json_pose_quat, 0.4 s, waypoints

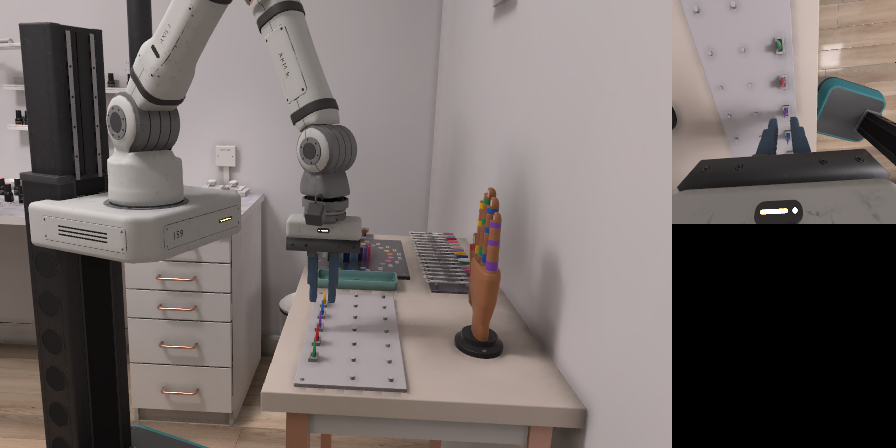R 517 -123 59, 0 0 -100, -93 -36 0, 18. Base. Camera 872 -884 361, -39 89 -22, 91 41 3
{"arm": {"position": [0.517, -0.123, 0.059], "rotation": [0.000, -0.825, 0.565, 0.002], "gripper": 0.018}, "base": [0.000, 0.000, 0.000]}

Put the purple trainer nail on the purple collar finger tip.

{"arm": {"position": [0.515, -0.122, 0.027], "rotation": [-0.001, -0.825, 0.566, 0.002]}}
